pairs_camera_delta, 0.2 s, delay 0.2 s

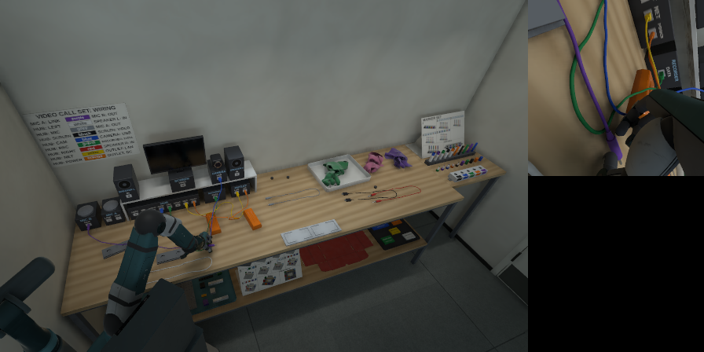R -276 369 1512, 46 61 65, -19 -65 74, 14, tips 17 26 107, 17 68 108, 6 43 74. Base. Camera 1282, 3 -75 -66

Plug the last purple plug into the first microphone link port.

position x=-1 y=+2 z=+2 rotation rx=+0.0 ry=+0.1 rz=+0.0 grip=-1 thumb thumb_x=+0 thumb_y=+0 thumb_z=+0 index index_x=+0 index_y=+0 index_z=-1 middle middle_x=+0 middle_y=+0 middle_z=+0
